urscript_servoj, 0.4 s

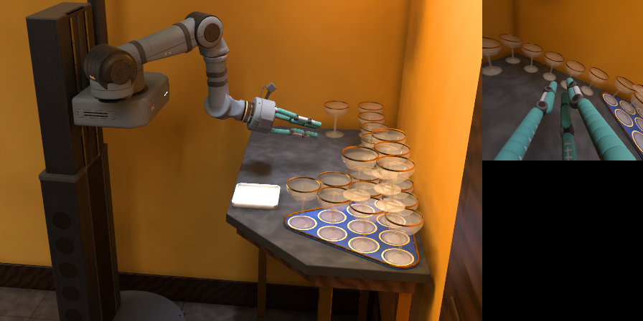R joints 77 -125 71 104 58 -83 141, 599 171 129, 93 25 -27, 35 -42 84, 25. Torso joints 821. Base. Camera 672 -1604 801, -15 90 -40, 99 17 1
servoj([1.3403, -2.1754, 1.2408, 1.8109, 1.0084, -1.4486, 2.4560])
rq_move(205)
set_torso([0.821])
set_base([0.000, 0.000, 0.0000])

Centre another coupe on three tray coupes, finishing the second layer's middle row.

servoj([1.1378, -2.1195, 1.3321, 1.6236, 1.0043, -1.3418, 2.3589])
set_base([0.000, 0.000, 0.0002])
